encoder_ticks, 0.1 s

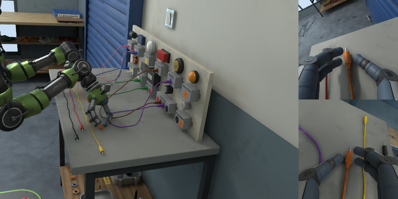R joints -34 3 106 -44 -93 161, 464 -168 21, -4 -82 -57, -89 -23 40, 19, tips 0 -18 145, 12 18 147, -12 18 146. L joints 14 -7 117 -25 -71 128, 438 471 21, -11 82 -56, 90 -15 -40, 19, tips 0 18 145, 12 -18 147, -12 -18 147. Torso joints 547. Base. Camera 229 -1190 580, 35 85 -39, 93 -34 9
1664,2086,3257,1542,986,3877,19,0,-18,145,12,18,147,-12,18,146,2204,1971,3380,1765,1244,3499,19,0,18,145,12,-18,147,-12,-18,147,547,0,0,2048

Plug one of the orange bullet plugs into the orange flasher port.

1666,2089,3246,1551,980,3873,11,0,-14,145,12,13,147,-12,14,146,2205,1973,3371,1769,1233,3494,10,0,14,145,12,-13,147,-12,-13,147,547,0,0,2048
